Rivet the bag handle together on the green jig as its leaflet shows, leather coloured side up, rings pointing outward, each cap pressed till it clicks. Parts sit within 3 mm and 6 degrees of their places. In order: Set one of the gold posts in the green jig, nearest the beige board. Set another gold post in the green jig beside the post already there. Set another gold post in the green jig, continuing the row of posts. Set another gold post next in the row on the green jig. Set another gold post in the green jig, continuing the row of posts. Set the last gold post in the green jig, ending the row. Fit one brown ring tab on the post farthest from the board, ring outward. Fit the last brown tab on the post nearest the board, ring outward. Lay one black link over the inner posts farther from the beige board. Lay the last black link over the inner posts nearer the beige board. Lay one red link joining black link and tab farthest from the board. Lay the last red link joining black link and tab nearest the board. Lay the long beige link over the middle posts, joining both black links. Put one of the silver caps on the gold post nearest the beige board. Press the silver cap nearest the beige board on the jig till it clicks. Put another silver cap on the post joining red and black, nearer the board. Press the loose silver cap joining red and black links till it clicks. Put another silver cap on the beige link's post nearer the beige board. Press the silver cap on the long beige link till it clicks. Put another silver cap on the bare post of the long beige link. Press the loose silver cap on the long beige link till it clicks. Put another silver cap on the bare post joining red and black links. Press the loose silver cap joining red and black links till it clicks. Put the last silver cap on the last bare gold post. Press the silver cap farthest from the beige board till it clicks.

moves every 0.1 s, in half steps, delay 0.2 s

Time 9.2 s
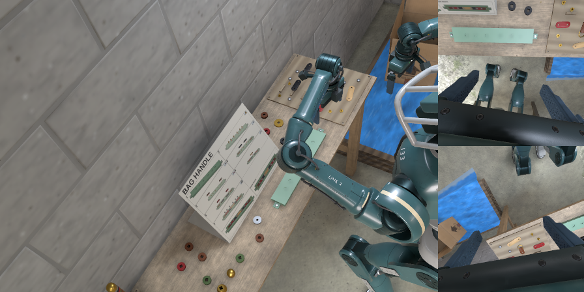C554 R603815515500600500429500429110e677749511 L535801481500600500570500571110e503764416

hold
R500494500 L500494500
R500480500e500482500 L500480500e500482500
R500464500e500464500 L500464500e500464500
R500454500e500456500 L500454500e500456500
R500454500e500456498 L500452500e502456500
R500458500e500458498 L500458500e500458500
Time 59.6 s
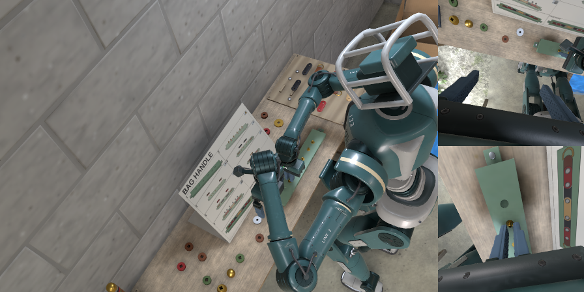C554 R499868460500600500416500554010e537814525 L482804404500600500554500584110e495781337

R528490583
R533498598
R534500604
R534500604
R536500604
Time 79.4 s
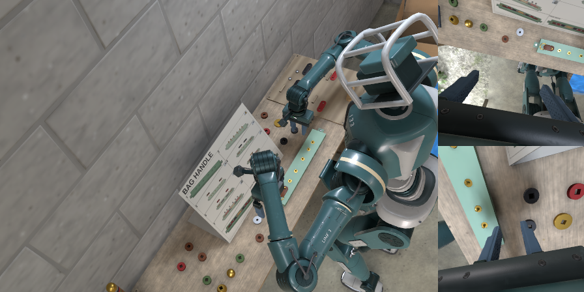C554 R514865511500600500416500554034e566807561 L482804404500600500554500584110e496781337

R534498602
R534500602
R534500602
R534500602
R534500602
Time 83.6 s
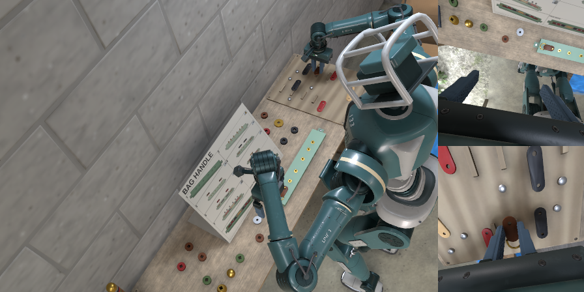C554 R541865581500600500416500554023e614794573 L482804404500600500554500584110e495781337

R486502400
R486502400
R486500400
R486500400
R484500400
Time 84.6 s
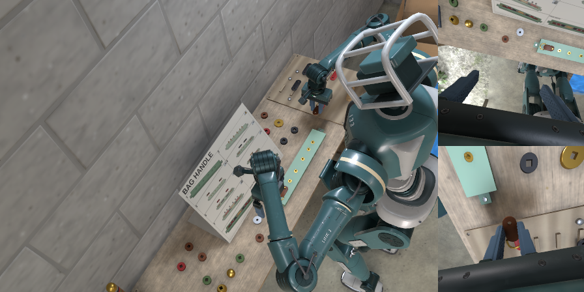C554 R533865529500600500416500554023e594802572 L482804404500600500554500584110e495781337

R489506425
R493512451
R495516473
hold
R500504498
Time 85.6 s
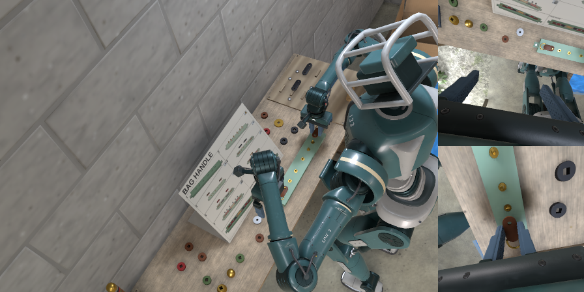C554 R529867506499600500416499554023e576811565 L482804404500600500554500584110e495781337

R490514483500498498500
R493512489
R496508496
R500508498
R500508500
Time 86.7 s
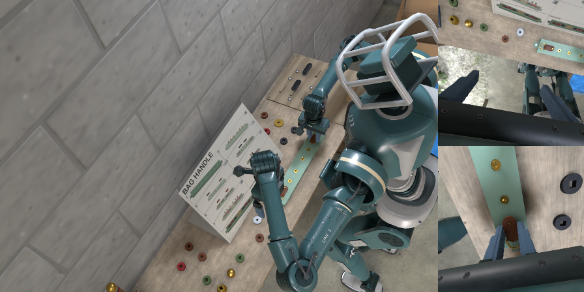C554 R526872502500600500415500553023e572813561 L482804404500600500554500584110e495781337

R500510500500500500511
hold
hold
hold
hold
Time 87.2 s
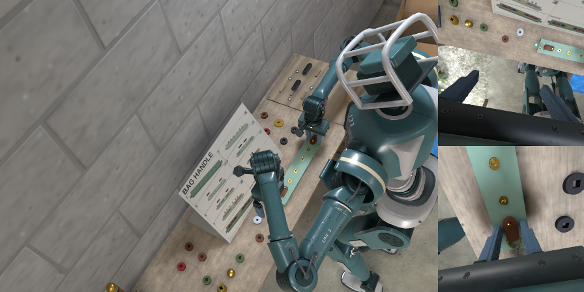C554 R526874502500600500415500553034e572814561 L482804404500600500554500584110e495781337

R500488500
R500476502
R501462512
R501456526
R503470555
R504488581
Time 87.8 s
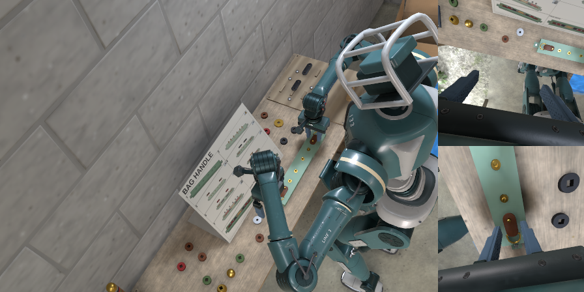C554 R526867504500600500415500553034e573810563 L482804404500600500554500584110e495781337

R504498599
R506500607
R505500611500500502500
R505500611
R505500611
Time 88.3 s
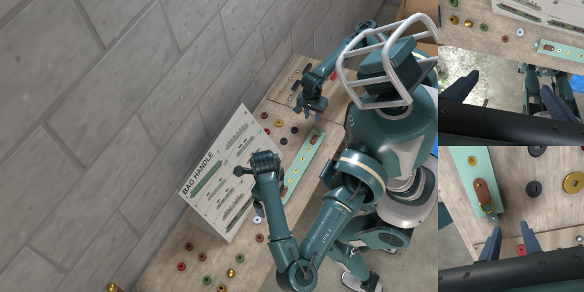C554 R528865525501600500415500553034e587805570 L482804404500600500554500584110e496781337

R505500609e541476508
R506500607e534480505
R503500609e528482505
R505500611
R505498611
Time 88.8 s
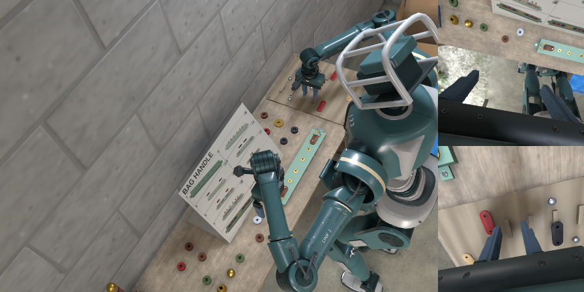C554 R530865558500600500415500553034e603798573 L482804404500600500554500584110e495781337

R505498609
R504500607
R502502599
R504504587
R502510559
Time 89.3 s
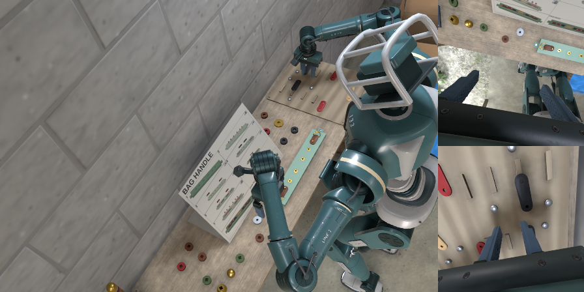C554 R531865585500600499415501553034e604796573 L482804404500600500554500584110e495781337

R501516528
R501512510502502500500
hold
hold
hold
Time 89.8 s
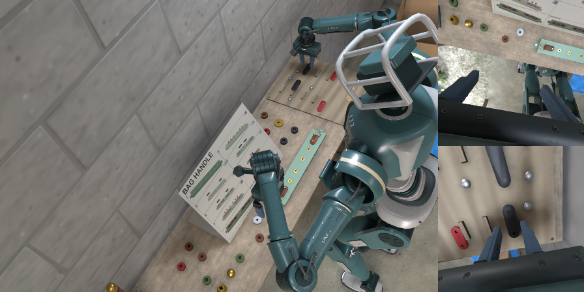C554 R532867599500600500416500554034e601797573 L482804404500600500554500584110e495781337

hold
R500508500
R498516500
R498522500
R500526500
R500522500
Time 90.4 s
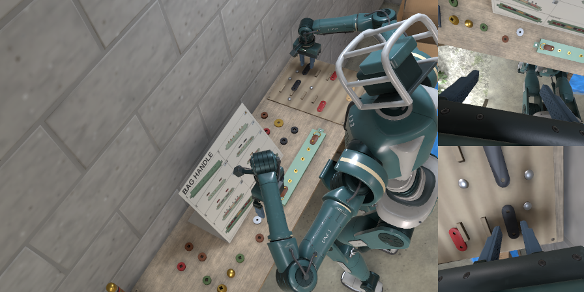C554 R532869599500600500416500554034e601798573 L482804404500600500554500584110e495781337

R498514500
hold
hold
R502500500500500502466
hold
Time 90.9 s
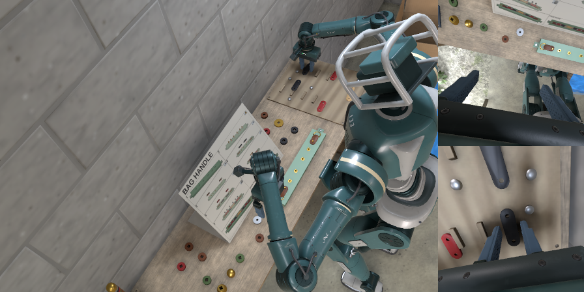C554 R532874599500600500416500554034e600800573 L482804404500600500554500584110e495781337

hold
hold
hold
hold
R500486500
R498472498
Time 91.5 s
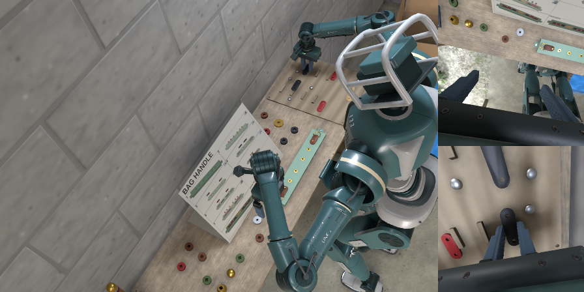C554 R532874599500600500416500554022e600800573 L482804404500600500554500584110e495781337

R497460488
R495458469
R490472443
R484490418498500498500
R479500402
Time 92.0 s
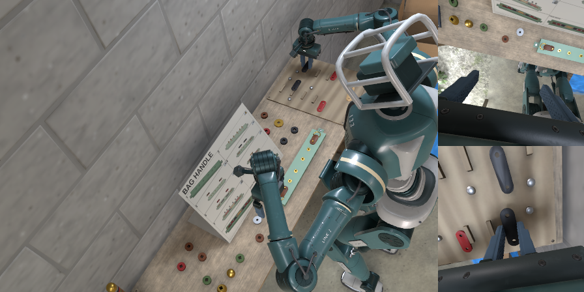C554 R531865594499600500416499554022e602797573 L482804404500600500554500584110e495781337

R478502393
R480502392
R480500392e472504497
R478500393
R476500393
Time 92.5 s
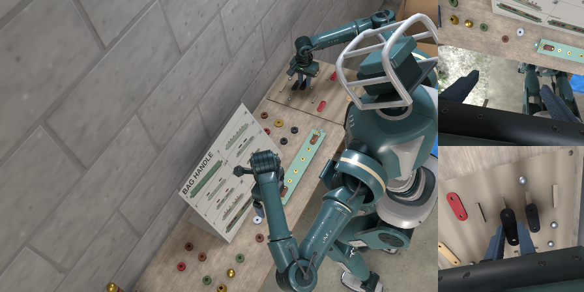C554 R525865567500600500416500554022e600798573 L482804404500600500554500584110e495781337

R480502394
R478500391
R478500393
R478500391
R478500393
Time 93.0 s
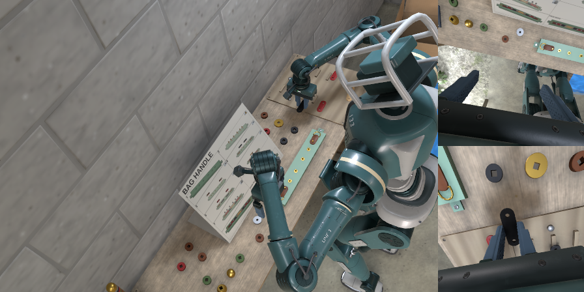C554 R519865537500600500416500554022e588802571 L482804404500600500554500584110e495781337

R478500393
R478500393500500498500
R478500393
R478500393
R478500393
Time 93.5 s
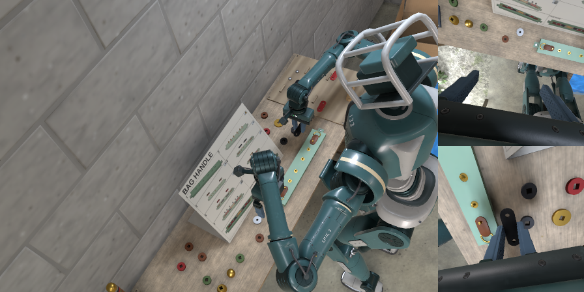C554 R513865508500600500416500554022e568808562 L482804404500600500554500584110e495781337

R478500393
R478500395
R479502402
R482504412
R488510441
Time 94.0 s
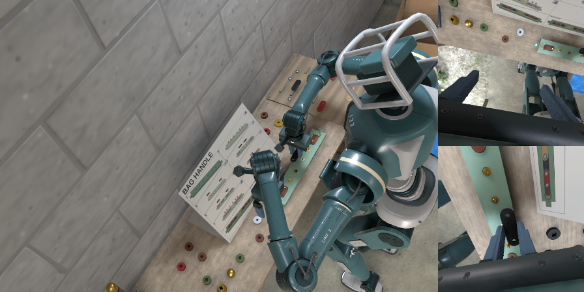C554 R506865476500600501416500554022e545812540 L482804404500600500554500584110e495781337

R495516471
R499512490
hold
hold
R495502493
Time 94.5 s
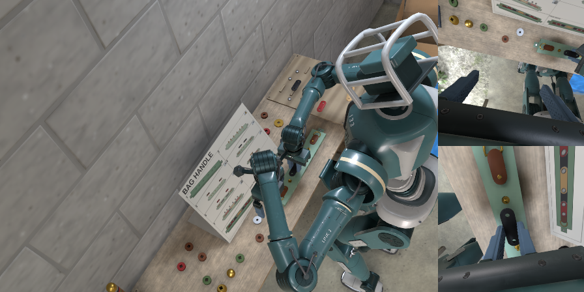C554 R504867467500600500416500554022e541814533 L482804404500600500554500584110e495781337

R489506487
R488510483
R490514483
R493514489
R496510496
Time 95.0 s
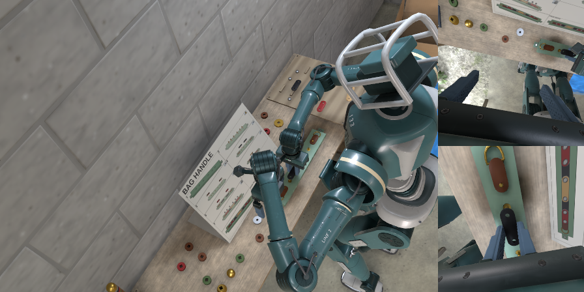C554 R502869464500600500416500554022e540814530 L482804404500600500554500584110e495781337

R498508498
R500506500
R500504500
hold
hold
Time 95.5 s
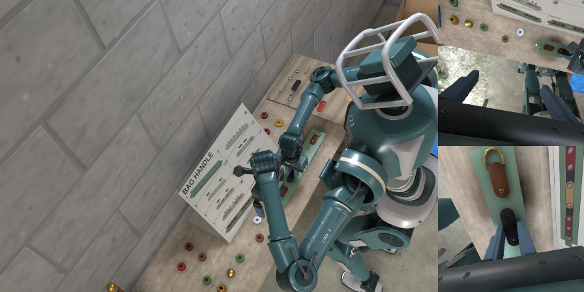C554 R501871463500600500416500554022e539815528 L482804404500600500554500584110e495781337

hold
R500504500
R500508500
R500510500
R500510500500500500511
hold
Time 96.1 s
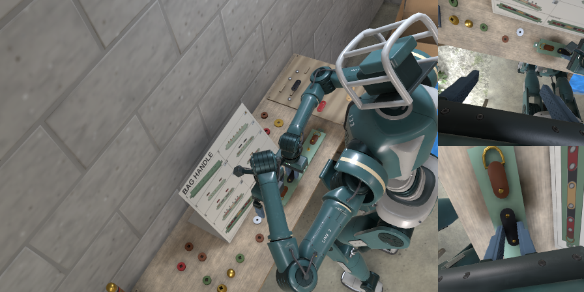C554 R501873463500600500416500554022e539816528 L482804404500600500554500584110e495781337

hold
hold
R500498500
R500488500
R500476502500500500496
R501464510
